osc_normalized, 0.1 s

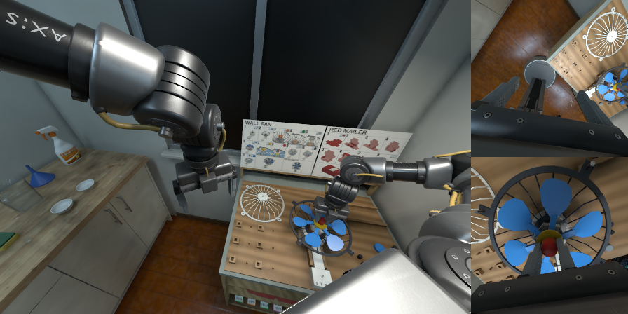R 318 -503 1007, 1 0 -100, -63 -78 0, 28. L 381 -61 1302, 0 0 -100, 0 -100 0, 110. Base. Head -22 39. Camera 129 -32 1637, 72 -29 -63, -37 -93 0

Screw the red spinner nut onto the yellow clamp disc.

[0.000, 0.000, 0.000, 0.000, 0.000, 0.000, 1.00, 0.000, 0.000, 0.000, 0.000, 0.000, 0.000, -1.00, 0.000, 0.000, 0.000, 0.000, 0.000]
